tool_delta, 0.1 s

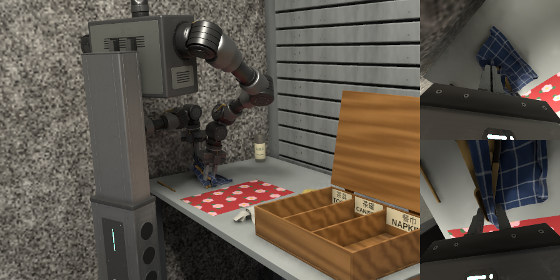R -37 596 2037, -20 98 5, 85 15 51, 27. L -97 538 2205, 3 100 3, 90 -1 -44, 2. Base. Camera 639, -1 21 98, 100 6 0

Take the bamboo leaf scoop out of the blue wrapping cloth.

R498499501499502502473 L502498505500501500498 B500500500
